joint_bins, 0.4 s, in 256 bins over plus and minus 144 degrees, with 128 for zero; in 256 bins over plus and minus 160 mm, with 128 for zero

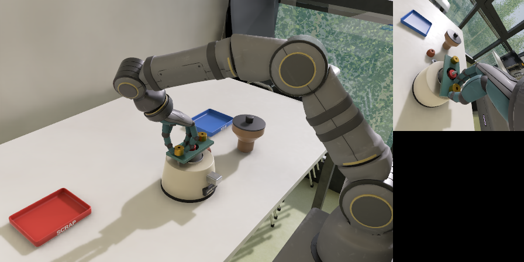R joints -8 34 12 78 -30 99 143, 473 37 874, 0 0 -100, -50 -87 0, 21, tips 13 23 104, 19 56 105, 6 58 105. Torso joints 421. Base. Camera 27 594 1334, 50 -71 -50, -79 -61 6

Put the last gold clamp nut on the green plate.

131 113 131 150 117 102 102 86 128 126 128 128 129 128 128 129 128 128 128 128 128
